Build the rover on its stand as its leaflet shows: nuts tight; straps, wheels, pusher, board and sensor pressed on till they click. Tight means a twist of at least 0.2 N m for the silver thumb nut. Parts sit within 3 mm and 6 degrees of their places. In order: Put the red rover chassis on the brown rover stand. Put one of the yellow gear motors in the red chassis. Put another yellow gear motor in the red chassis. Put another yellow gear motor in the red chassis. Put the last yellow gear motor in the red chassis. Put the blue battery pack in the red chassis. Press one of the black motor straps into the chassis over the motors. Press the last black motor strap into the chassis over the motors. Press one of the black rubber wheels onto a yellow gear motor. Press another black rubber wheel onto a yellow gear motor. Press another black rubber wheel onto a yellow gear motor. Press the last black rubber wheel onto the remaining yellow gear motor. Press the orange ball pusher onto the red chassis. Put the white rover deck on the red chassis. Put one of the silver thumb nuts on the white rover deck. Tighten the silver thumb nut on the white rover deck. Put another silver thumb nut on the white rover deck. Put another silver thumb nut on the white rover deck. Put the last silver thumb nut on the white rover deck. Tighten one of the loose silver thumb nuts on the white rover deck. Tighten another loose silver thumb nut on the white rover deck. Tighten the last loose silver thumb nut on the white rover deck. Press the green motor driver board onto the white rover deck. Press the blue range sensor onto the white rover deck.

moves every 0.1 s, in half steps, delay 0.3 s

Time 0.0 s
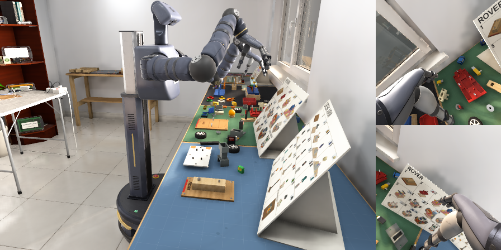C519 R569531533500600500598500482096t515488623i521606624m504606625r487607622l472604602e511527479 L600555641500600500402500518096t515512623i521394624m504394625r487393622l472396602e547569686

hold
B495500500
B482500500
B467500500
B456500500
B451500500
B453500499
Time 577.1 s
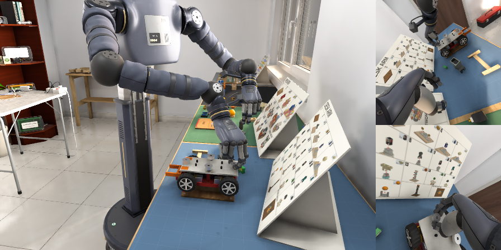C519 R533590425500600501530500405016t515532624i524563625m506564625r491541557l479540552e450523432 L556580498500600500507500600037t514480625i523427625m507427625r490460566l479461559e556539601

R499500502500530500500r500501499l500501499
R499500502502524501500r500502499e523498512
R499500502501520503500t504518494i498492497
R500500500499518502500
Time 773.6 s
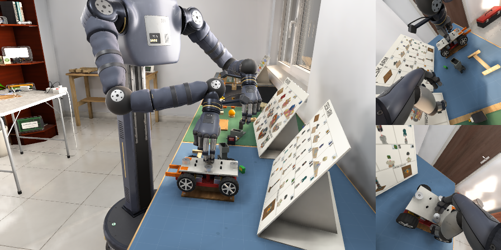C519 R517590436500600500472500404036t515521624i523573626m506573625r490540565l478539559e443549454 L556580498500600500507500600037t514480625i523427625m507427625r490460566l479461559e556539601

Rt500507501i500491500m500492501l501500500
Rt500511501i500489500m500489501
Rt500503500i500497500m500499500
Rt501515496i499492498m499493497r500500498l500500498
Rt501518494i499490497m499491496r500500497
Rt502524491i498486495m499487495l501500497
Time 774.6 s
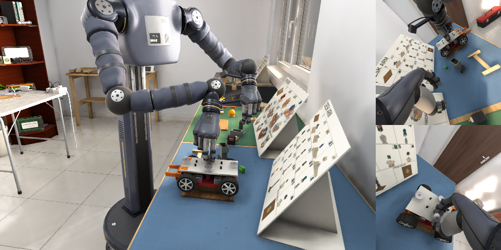C519 R517590436500600500472500404016t515532624i523562625m505563624r490540563l479539557e443549454 L556580498500600500507500600037t514480625i523427625m507427625r490460566l479461559e556540601

Rt502520493i498489497m500491497l500500498
Rt502517494i498490497m500493497r500501497l500501498
Rt501516495i499491497m500493498l500501498
Rt501515495m500494498l500501498
Rt501514496i499492497r500501499
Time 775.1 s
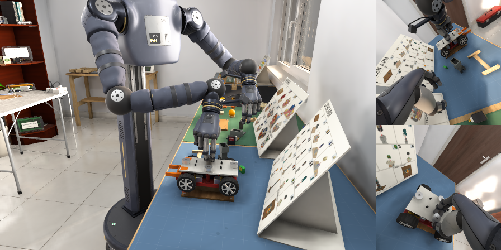C519 R517590436500600500472500404016t515532624i524562625m506563625r490540559l479540554e443549454 L556580498500600500507500600037t514480625i523427625m507427625r490460566l479461559e556539601

Rt501513496i498493498l500501499
Rr499501499
Rt501514496r499501499
Rt501507498i500496499m500497499
Rt500499500i501500500m500499500r501500501
Rt500498500i500501500m500501500r501499501
Rt500498500i500503500m500503500
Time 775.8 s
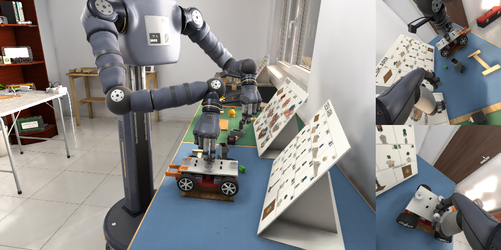C519 R517590436500600500472500404019t515530624i524563626m506564625r490542557l478542551e443549454 L556580498500600500507500600037t514480625i523427625m507427625r490460566l479461559e556539601

Rt500497500i500504500m500504500
Rt500493500i500508500m500508500r500499502l500499502
Rt500493500m500506500r500499504l500499503
Rl501498505
Rl500499503
Rr499501504l500500503
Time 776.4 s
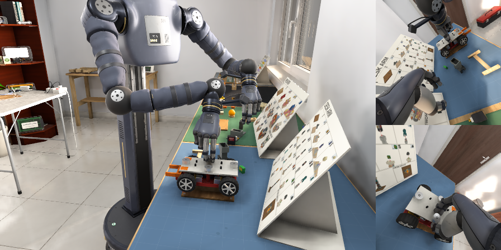C519 R517590436500600500472500404027t515526624i524568626m506569625r491541558l478542552e443549454 L556580498500600500507500600037t514480625i523427625m507427625r490460566l479461559e556539601

Rr499500504l500500502
Rr499501503
Rr500500502l500500501
Rl500500501
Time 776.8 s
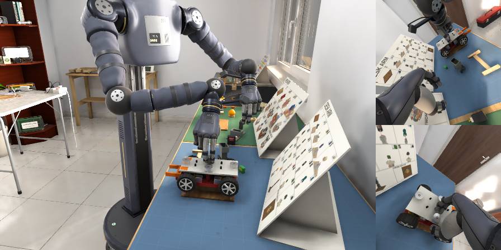C519 R517590436500600500472500404036t515521624i524572626m506572625r491540562l478540556e443549454 L556580498500600500507500600037t514480625i523427625m507427625r490460566l479461559e556539601

hold
hold
Rl501499501
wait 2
Rt500508500i500491500m500492500
Rt500502500i500498500m500499500
Rt501513497i499493498m500494498r500500498l500500499
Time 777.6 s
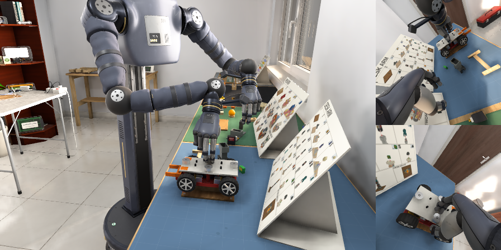C519 R517590436500600500472500404036t515521624i524572626m506572625r490541566l479539559e443549454 L556580498500600500507500600037t514480625i523427625m507427625r490460566l479461559e556539601

Rt500503500i500494500m500495500r500499500l500500501
Ri500496500m500496501r500500501l500500501
Rt499494501i500500501m500497501r500500501
Rt500506499i499497499m500497499r500500499l500500499
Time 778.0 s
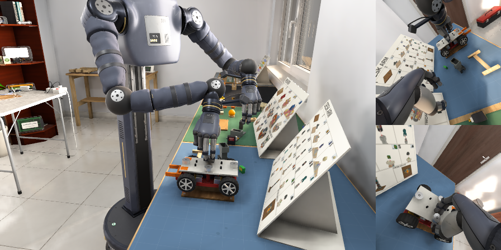C519 R517590436500600500472500404020t516530623i524565625m506566624r490540565l479539559e443549454 L556580498500600500507500600037t514480625i523427625m507427625r490460566l479461559e556539601

Rt502520494i498490497m500492496r500500497l501500497
Rt503531488i498485494m499487493r500500497
Rt502522492i498488496m500490495r500500497l501501497
Rt502523492i498487496m500488496r500500497l501500497
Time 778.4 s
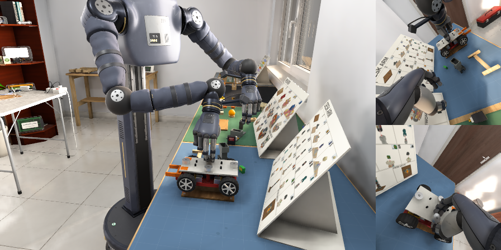C519 R517590436500600500472500404018t515530623i523563625m506564625r490540565l479539559e443549454 L556580498500600500507500600037t514480625i523427625m507427625r490460566l479461559e556540601

Rt502522492m500489496r500500497l501500498
Rt502522492r500500497l500500498
Rt502520493i498488496m499490496r500500497l500500498
Rt502518494i498489496m500491496l500500498
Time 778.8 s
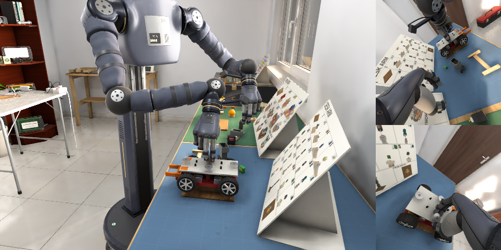C519 R517590436500600500472500404016t515531623i524562625m506563625r490540561l479539555e443549454 L556580498500600500507500600037t514480625i523427625m507427625r490460566l479461559e556539601

Rt502517495i499490497m500492497r500501498l500501498
Rt502516495
Ri499491497l500501499
Rt501508498i499496499m500496499
Rt499500500i499500500m500499500r500499501l500499501
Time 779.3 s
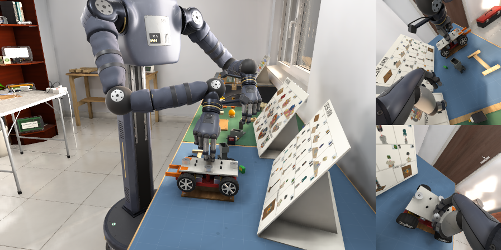C519 R517590436500600500472500404017t515531624i524562625m506563625r490541557l479541552e443549454 L556580498500600500507500600037t514480625i523427625m507427625r490460566l479461559e556539601

Rt500499500i499502500m500501500
Rt500498500i500503500m500503500
Rt500497500i500503500m500504500
Rt500492500i500508500m500508500r500500502l500500501
Rl500500503
Rr500501504
Ri500502500r500500504
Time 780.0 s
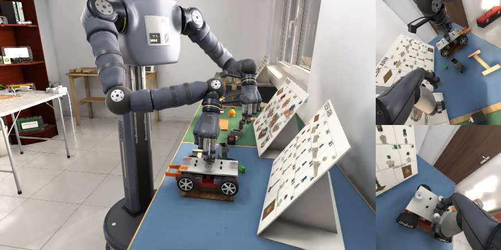C519 R517590436500600500472500404027t515526624i524567626m506569625r491540559l478539553e443549454 L556580498500600500507500600037t514480625i523427625m507427625r490460566l479461559e556540601

Rr499501503l501500502
Rr499500503
Rr500500502l500500502
Rr500500502l500500502
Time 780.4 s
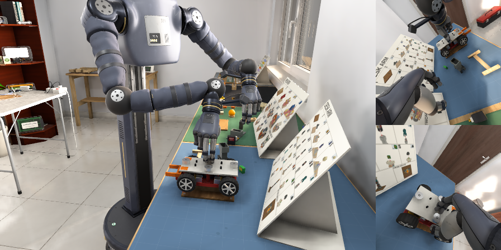C519 R517590436500600500472500404036t515521624i524572626m506573625r491540563l478539556e443549454 L556580498500600500507500600037t514480625i523427625m507427625r490460566l479461559e556539601

hold
hold
Rl500500501
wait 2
Rt500507500i500491500m500492500
Rt500511500i500489500m500489500
Rt500502501i500498500m500498500
Rt501509498i499496498m500496498r500500499l501500499
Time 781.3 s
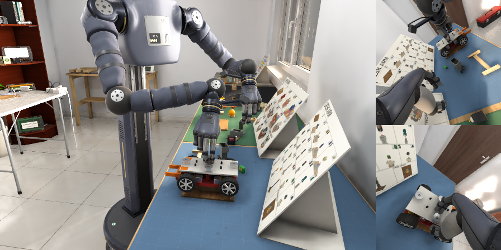C519 R517590436500600500472500404037t515521624i524573626m506573625r490540566l478539560e443549454 L556580498500600500507500600037t514480625i523427625m507427625r490460566l479461559e556539601

Rt502518494i498491497m500492496r500500497l501500497
Rt503530488i498483495m500484494
Rt503529488i498484495r500500497l501500497
Rt503529488r500500497l501500498
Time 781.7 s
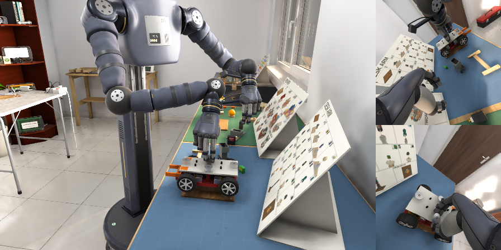C519 R517590436500600500472500404023t515528624i524566625m506566625r490540566l478539559e443549454 L556580498500600500507500600037t514480625i523427625m507427625r490460566l479461559e556539601

Rt503528489i498486495l500500498
Rt503526490i498488496m499488495r500500497l500500498
Rt502523491i498489496m499489496l500500498
Rt502520493i498490497m499491497r500501497l500501498
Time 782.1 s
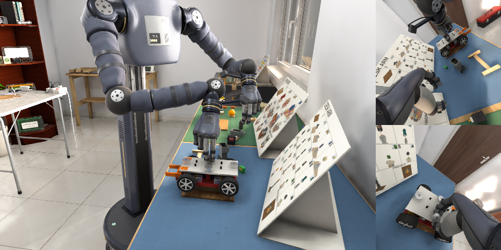C519 R517590436500600500472500404016t516532623i524562625m507563624r490540561l479539555e443549454 L556580498500600500507500600037t514480625i523427625m507427625r490460566l479461559e556539601

Rt502518494i498491497m499492497l500501498
Rt501516495i499492498m500493497r500501498
Rt501515495r500501498l500501499
Ri499493497l500501499
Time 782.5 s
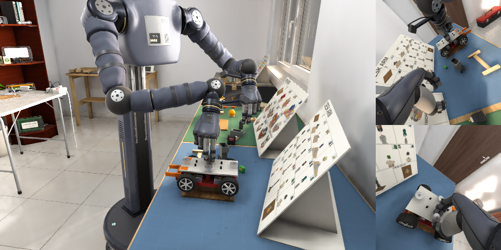C519 R517590436500600500472500404016t515531624i524563625m506563625r490541558l479540552e443549454 L556580498500600500507500600037t514480625i523427625m507427625r490460566l479461559e556539601

Rt501515495r500501499
Rr499501499l500501499
Rt502518494i498491498m499492497r499502499
Rt502520493i498490497m499490496
Rt501510497i499495499m500495498r501500500
Rt500499500i500500499m501500500
Rt500498500i500502500m501502500
Rt500497500i500503500m500503500r500499500
Rt500497500i500504500m500504500
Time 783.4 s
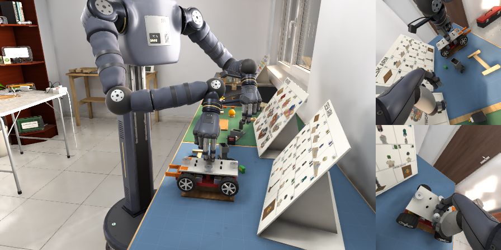C519 R517590436500600500472500404017t515531624i524563625m506564625r490543556l478542551e443549454 L556580498500600500507500600037t514480625i523427625m507427625r490460566l479461559e556539601

Rt500493500i500507500m500507500r499499502l500499501
Rr500499506l501498505
Rr500499506l500498504
Rt500498501i500502501r500499503l501498505
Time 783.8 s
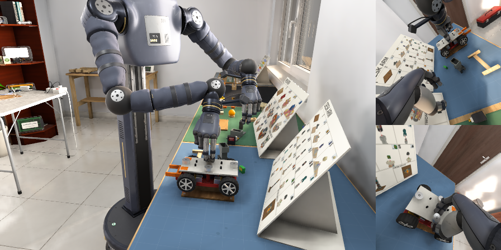C519 R517590436500600500472500404025t515527624i524567625m506568625r491542556l478542551e443549454 L556580498500600500507500600037t514480625i523427625m507427625r490460566l479461559e556539601

Rr500500502l500499504
Rr500500502l501499504
Rt500499500m500500501l500500502
Rr500500502l500500501
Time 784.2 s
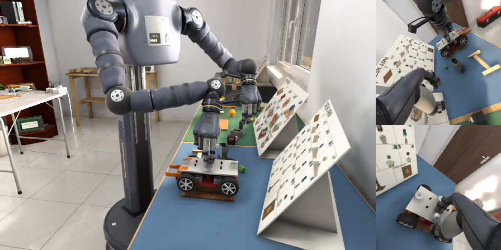C519 R517590436500600500472500404036t515522624i524572625m507572625r490540562l478539556e443549454 L556580498500600500507500600037t514480625i523427625m507427625r490460566l479461559e556539601

Rr500500502l500500501
hold
hold
Rr500500501
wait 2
Rt500509500i500490500m500491500
Rt500504499i500497499m500498499
Rt501515497i499492498m499493497r500500498l500501498
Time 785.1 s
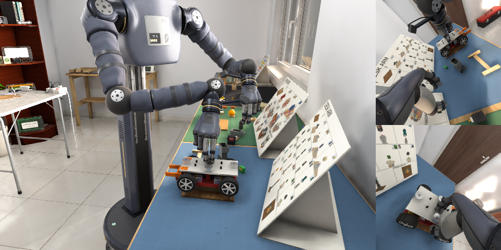C519 R517590436500600500472500404037t515520624i524573626m507573626r490540566l478539560e443549454 L556580498500600500507500600037t514480625i523427625m507427625r490460566l479461559e556539601

Rt500504500i500495500m500494500r499500500l501500500
Rt500501501i500497501m500497501
Rt500499500i500501500m500501500r500500501l500500501
Rt501513496i499496498m500496497r500500498l500500498
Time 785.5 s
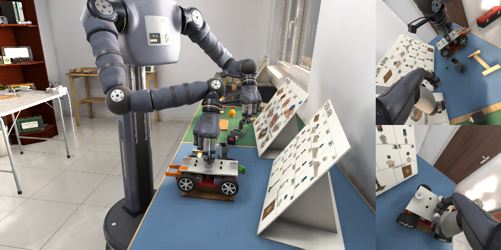C519 R517590436500600500472500404021t516530623i523565625m506566624r490540565l478539559e443549454 L556580498500600500507500600037t514480625i523427625m507427625r490460566l479461559e556539601

Rt502524491i498490496m499490495r500500497
Rt503527489i498487495m499488495r500500497l501500497
Rt503526489i498487495m499488495r500500497l501501497
Rt503528489i498485495m500486495r500500497
Rt503527489r500500497l500500498
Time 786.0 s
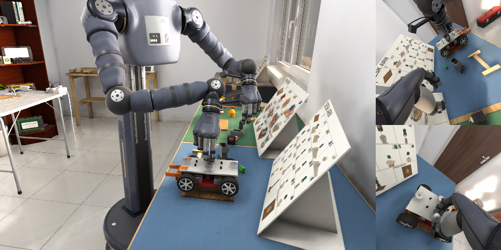C519 R517590436500600500472500404017t515532623i523564625m506564624r490540564l479539558e443550454 L556580498500600500507500600037t514480625i523427625m507427625r490460566l479461559e556540601

Rt502522492i499488497m500489496r500500497l500500498
Rt502521492i499489497m500490496l500500498
Rt502518494i499491497m500492497r500501497l500501498
Rt501516495i499492497l500501498
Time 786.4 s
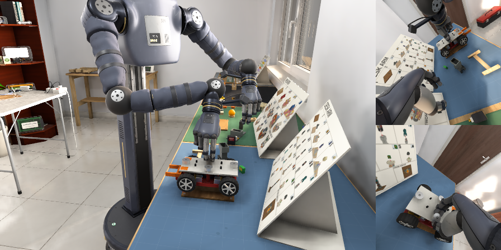C519 R517590436500600500472500404016t515532623i523563625m506563624r490540560l479540555e443549454 L556580498500600500507500600037t514480625i523427625m507427625r490460566l479461559e556539601

Rt501515495m500493497
Rt501515495i499493498r500501499l500501499
Rl500501499
Rt501516495r500502499
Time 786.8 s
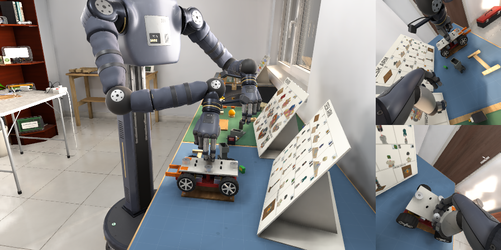C519 R517590436500600500472500404017t515531623i524563625m506563624r490542557l478541551e443549454 L556580498500600500507500600037t514480625i523427625m507427625r490460566l479461559e556539601

hold
Rt501513496i499494498m500494498
Rt500504499i499498500m500498500r500499500
Rt500499500i500501500m500501500
R500500500500502500500t500498500i500502500m500502500
Rt500497500i500503500m500503500
Rt500496500i500504500m500504500
Rt500493500i500507500m500507500r500499502l501498503
Rr500499506l501498505
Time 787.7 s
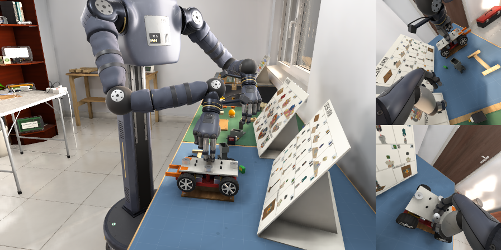C519 R517590436500600500471500404021t515529624i524565625m506565625r490542556l478542551e444549454 L556580498500600500507500600037t514480625i523427625m507427625r490460566l479461559e556539601

Ri500504500r500499505l500499504
Rt500498500l500499502
Rr500500502l500500502
hold
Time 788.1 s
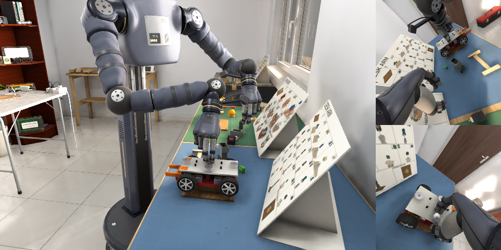C519 R517590436500600500471500404035t515522624i524572625m506573625r491541561l479540555e444550454 L556580498500600500507500600037t514480625i523427625m507427625r490460566l479461559e556539601

Rr500500502l500500502
Rr500500502l500500502
hold
Rr500500502l501500502
Rt500503500i500497500m500497500
Rt500510500i500489500m500489500
hold
Rt500503500i499499500m500499500
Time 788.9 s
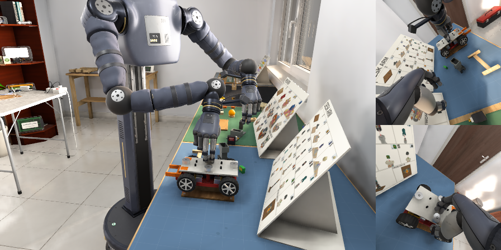C519 R517590436500600500471500404036t515521624i524572625m506573625r491540565l479539559e444550454 L556580498500600500507500600037t514480625i523427625m507427625r490460566l479461559e556539601

Rt501512497i499496498m500496498r499500498l500500498
Rt502523492i498490496m499490495r500500497
Rt503529488i498486495m499486494l500500497
Ri498486495r500500497
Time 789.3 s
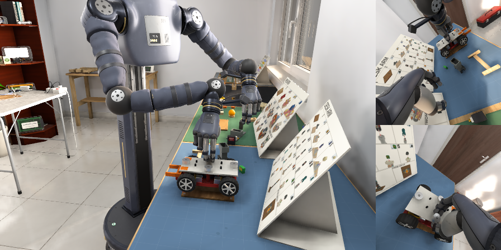C519 R517590436500600500471500404021t515529624i524565625m506566625r491540565l479539560e444549454 L556580498500600500507500600037t514480625i523427625m507427625r490460566l479461559e556539601

Rt503528488i498485495m500486494r500500497l501501498
Rt503527489l501501498
Rt503526490i498486496m500487495r500500497l501501498
Rt503524490i498487496m500488495l500500498
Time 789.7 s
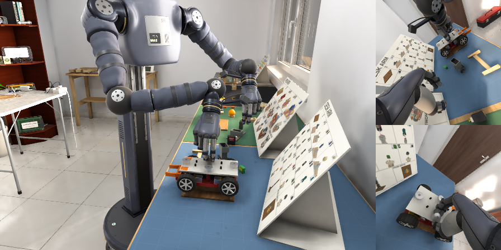C519 R517590436500600500471500404016t515533623i524563624m505564624r490540561l479540556e444550454 L556580498500600500507500600037t514480625i523427625m507427625r490460566l479461559e556539601

Rt502523491i498489496m500490496r500501497l500500498
R501498498t502520493i498490497m500491497l500500498
Rt502518494i498491497l500501498
Rt502517494i498492497m500492497r499501499
Rt502516495i498492498r499501499
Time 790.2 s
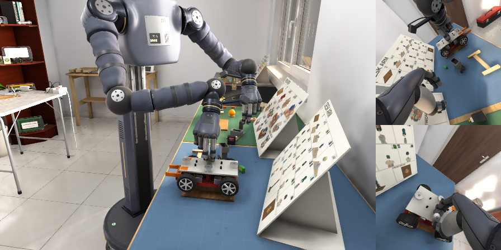C519 R517590436500600500471500404016t515532623i524562625m506563624r491541558l479540553e444550454 L556580498500600500507500600037t514480625i523427625m507427625r490460566l479461559e556539601

Ri499493498m500493497r499501499l500501499
Ri499492498r500501499
Rt502517494
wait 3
Rt501509498i499496499m500496499
Rt500499500i500499500m500499500
Rt500498500i500501500m500501500
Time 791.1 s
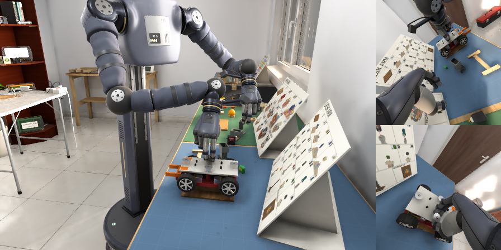C519 R517590436500600500471500404017t515532624i524563625m506564625r490543556l478542551e444549454 L556580498500600500507500600037t514480625i523427625m507427625r490460566l479461559e556539601

Rt500498500i500503500m500503500
R500500500t500497500i500504500m500504500
Rt500493500i500508500m500507500r500499502l500499501
Rt500493500r500497503l501497503
Rr500498506l500499504
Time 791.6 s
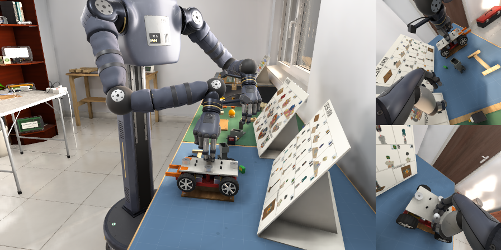C519 R517590436500600500471500404022t515528624i524565625m506566625r490543556l478542551e444549454 L556580498500600500507500600037t514480625i523427625m507427625r490460566l479461559e556539601

Ri500502500r500499504l500499503
Rm500501500r500500503l500501504
Rr500500502l501499504
Rr500500502l501499504
